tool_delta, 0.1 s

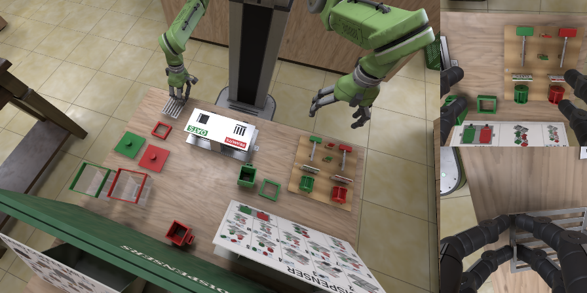R -199 748 575, -6 99 -15, -42 -16 -89, 4, tips 18 -10 147, 18 10 147, -18 8 146, -18 -7 145. L 316 524 330, 1 100 0, 94 0 -35, 102, tips 18 59 147, 18 -59 147, -18 -60 146, -18 59 146. Base. Camera 1575, -3 91 40, 100 4 0

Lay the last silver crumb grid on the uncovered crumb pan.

R501502485500500500501t500500500i500500500m500483491r500516491 L500500500500500500501i500500500m500500500r500500500 B500500500
